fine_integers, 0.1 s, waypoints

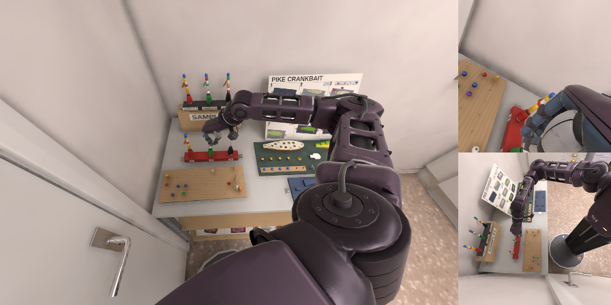R 469 -214 191, -1 0 -100, 76 65 0, 0, tips 11 34 104, 20 43 105, 5 47 106, -8 34 52, -18 34 46. Base. Head -34 54. Camera 111 -44 669, 49 -33 -81, -56 -83 0
46911,-21398,19064,-13101,-28476,23,0,1148,3358,10418,1953,4328,10549,505,4693,10617,-814,3403,5185,-1795,3387,4643,0,0,0,-5923,9424

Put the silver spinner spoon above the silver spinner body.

48863,-21876,19225,-11829,-29053,-31,0,1078,3784,10272,1914,4183,10498,514,4343,10494,-818,3405,5178,-1772,3392,4632,44,31,9,-5921,9424
